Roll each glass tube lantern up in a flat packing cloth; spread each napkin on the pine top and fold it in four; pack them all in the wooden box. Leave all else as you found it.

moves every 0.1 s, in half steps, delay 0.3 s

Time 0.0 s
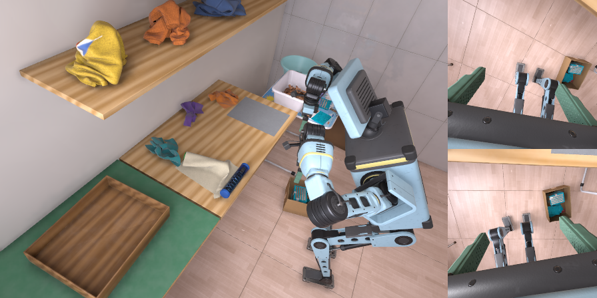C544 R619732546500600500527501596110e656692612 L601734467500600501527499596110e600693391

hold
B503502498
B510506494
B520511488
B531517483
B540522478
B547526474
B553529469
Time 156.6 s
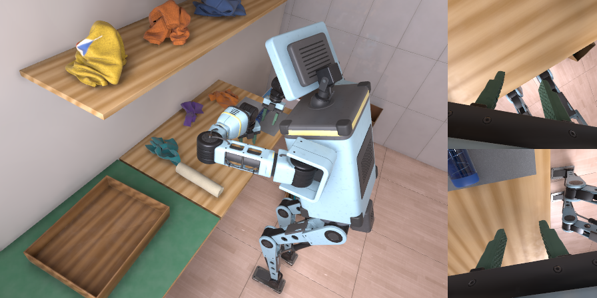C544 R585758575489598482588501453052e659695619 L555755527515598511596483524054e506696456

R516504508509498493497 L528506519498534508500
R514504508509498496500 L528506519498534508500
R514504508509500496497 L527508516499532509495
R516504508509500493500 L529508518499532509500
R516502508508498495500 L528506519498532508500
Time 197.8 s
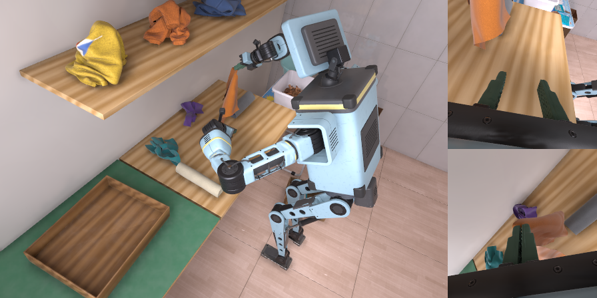C544 R534698606442572538579540546002e622670637 L532747545543554572586500449050e528709431

R540478456475522492500e494478487 L489498479505500499500
R537480462476520493500e500470488 L490500482504500498500
R531482467481518493500e505468491 L490500485504500498500
R523488477486512496500e506476494 L495500490
R514492485490508497500 L497500493501500498500
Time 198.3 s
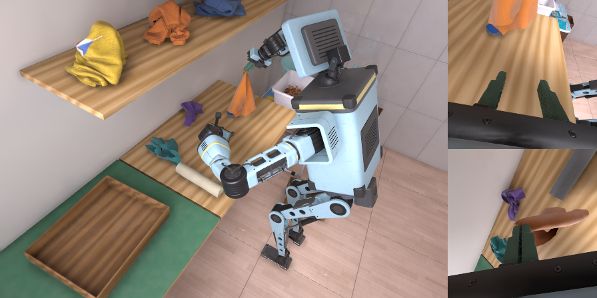C544 R546692593454584530589542518002e620666634 L528747540544549575586501449050e530709427

R507496492
L498500499
hold
hold
hold
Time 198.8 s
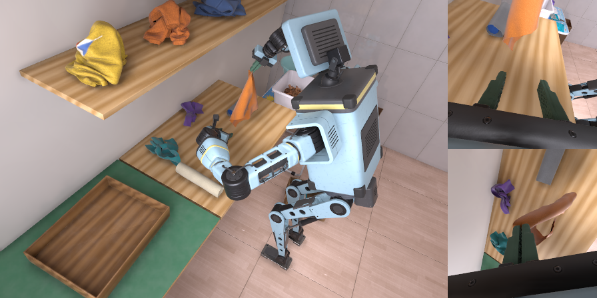C544 R551689588460588524591540504002e621660632 L527747537545547576586500449050e531709425

hold
hold
hold
hold
hold
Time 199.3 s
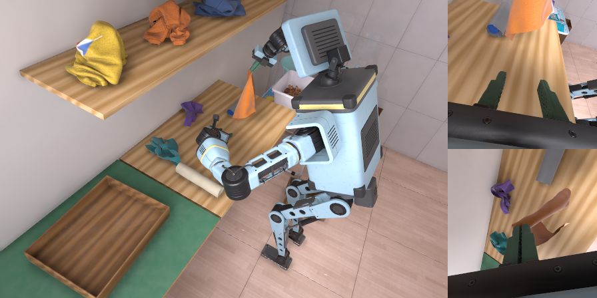C544 R551689588460588524591540504002e621660632 L527747537545547576586500449050e531709425

hold
hold
hold
hold
hold
